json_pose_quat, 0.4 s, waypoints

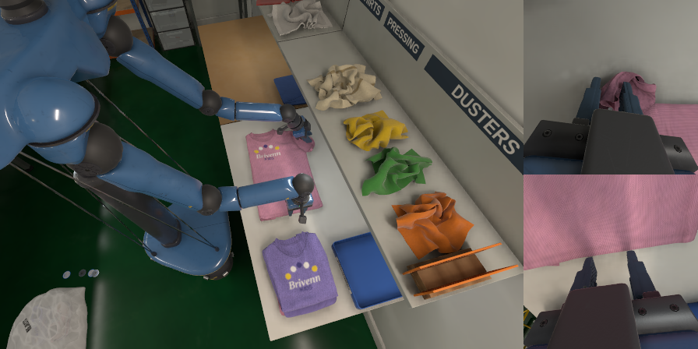R 573 -242 39, -1 1 -100, 100 0 -1, 46. L 736 115 38, 53 0 -85, -29 -94 -18, 30. Base. Camera 380 -609 1002, 8 51 -86, 98 -21 -3
{"right": {"position": [0.573, -0.242, 0.039], "rotation": [0.004, -0.706, -0.708, 0.000], "gripper": 0.046}, "left": {"position": [0.736, 0.115, 0.038], "rotation": [0.047, -0.947, 0.164, -0.271], "gripper": 0.030}, "base": [0.000, 0.000, 0.000]}

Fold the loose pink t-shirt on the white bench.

{"left": {"position": [0.724, 0.115, 0.069], "rotation": [0.048, -0.947, 0.166, -0.271]}}
